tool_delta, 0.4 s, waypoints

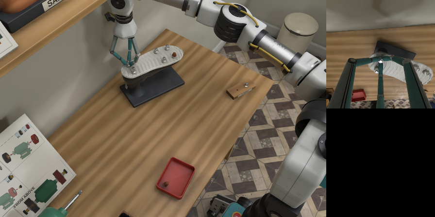R -109 884 857, 1 100 0, 93 -1 36, 9, tips 0 -11 199, 9 5 199, -9 6 199. Base. Camera 1071, 2 81 58, 100 -3 0

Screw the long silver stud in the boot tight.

R500499499501500614491t500508497i488494495m512492495 B500500500
